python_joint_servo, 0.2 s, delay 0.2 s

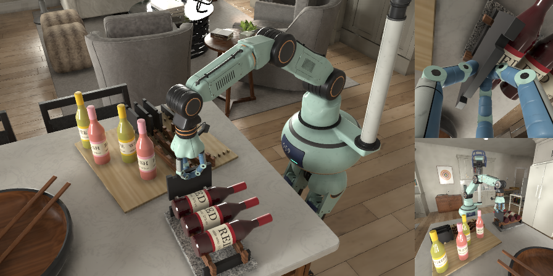R joints -15 44 56 0 76 -74, 617 171 178, -1 1 -100, 0 100 1, 5, tips 0 -16 146, 5 6 142, -5 6 143. Torso joints 320. Base. Camera 923 972 954, -33 -73 -60, -90 43 -2
arm.servo_j([-0.268, 0.765, 0.986, -0.005, 1.326, -1.299])
arm.gripper.move(0.005)
arm.move_thumb(0.000, -0.016, 0.146)
arm.move_index(0.005, 0.006, 0.142)
arm.move_middle(-0.005, 0.006, 0.143)
torso.move(0.320)
base.move(0.000, 0.000, 0.000)

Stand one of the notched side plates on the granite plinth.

arm.servo_j([-0.267, 0.771, 1.005, -0.004, 1.299, -1.300])
arm.gripper.move(0.020)
arm.move_thumb(0.000, 0.011, 0.129)
arm.move_index(-0.019, -0.011, 0.121)
arm.move_middle(0.019, -0.012, 0.120)
